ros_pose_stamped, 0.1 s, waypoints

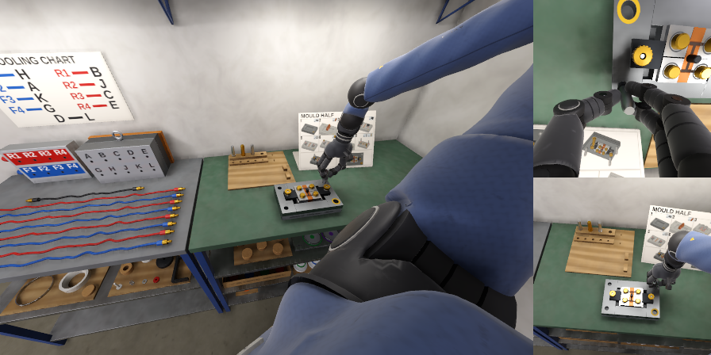R 376 -700 97, 9 5 -99, 55 83 9, 2, tips 0 -13 176, 15 14 178, -15 11 176. Base. Head -44 40. Camera 113 -68 609, 55 -52 -65, -69 -72 0
pose: {position: {x: 0.3758, y: -0.7000, z: 0.0967}, orientation: {x: 0.290, y: 0.956, z: 0.038, w: 0.035}}
gripper: {position: 0.0021}
thumb: {thumb_x: 0.0000, thumb_y: -0.0125, thumb_z: 0.1755}
index: {index_x: 0.0152, index_y: 0.0136, index_z: 0.1778}
middle: {middle_x: -0.0152, middle_y: 0.0106, middle_z: 0.1764}
base: {forward: 0.0000, left: 0.0000, turn_left: 0.000}
head: {pan: -0.761, tilt: 0.699}

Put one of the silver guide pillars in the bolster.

pose: {position: {x: 0.3774, y: -0.6997, z: 0.0950}, orientation: {x: 0.290, y: 0.955, z: 0.038, w: 0.036}}
gripper: {position: 0.0000}
thumb: {thumb_x: 0.0000, thumb_y: -0.0014, thumb_z: 0.1706}
index: {index_x: 0.0152, index_y: 0.0016, index_z: 0.1728}
middle: {middle_x: -0.0152, middle_y: 0.0036, middle_z: 0.1734}
base: {forward: 0.0000, left: -0.0001, turn_left: 0.000}
head: {pan: -0.747, tilt: 0.701}
